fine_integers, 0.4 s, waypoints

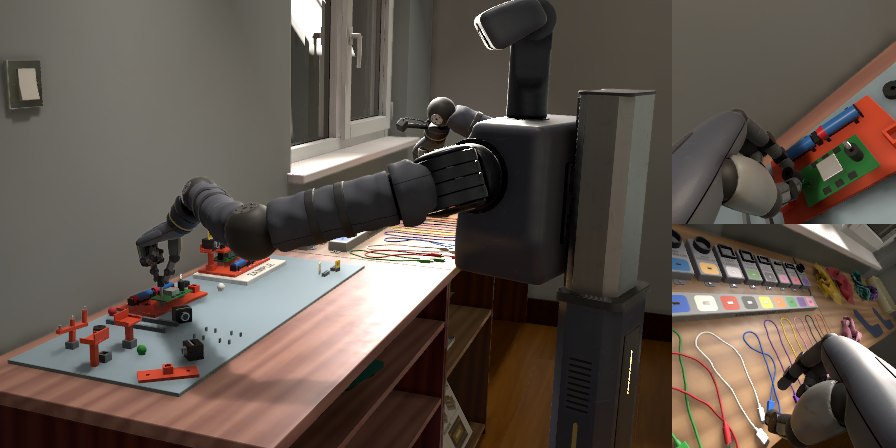R 572 -498 211, -4 -8 -100, 81 -59 1, 13, tips 15 27 124, 15 66 126, 7 44 74, -10 40 66, -22 39 60. L 727 280 79, 6 3 -100, -98 -21 -7, 2, tips 16 -35 124, 17 -58 126, 7 -45 63, -10 -43 56, -22 -42 51. Base. Camera -587 1343 551, 61 -77 -21, -78 -62 2
57227,-49801,21109,27510,14028,-1134,1254,1485,2738,12447,1508,6619,12583,657,4363,7392,-1013,4025,6575,-2153,3868,5980,72703,28014,7861,-23919,19391,-442,161,1609,-3498,12393,1689,-5823,12570,653,-4496,6257,-1001,-4330,5568,-2180,-4195,5107,0,0,0

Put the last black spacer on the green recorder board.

57236,-49823,21093,27510,14027,-1136,1200,1474,2720,12444,1508,6640,12579,649,4351,7377,-1017,4032,6580,-2128,3864,5985,72655,28043,6747,-23925,19387,-425,0,1806,-5193,11792,1899,-4123,11928,652,-4501,6252,-1014,-4360,5547,-2125,-4138,5174,-2,0,-5
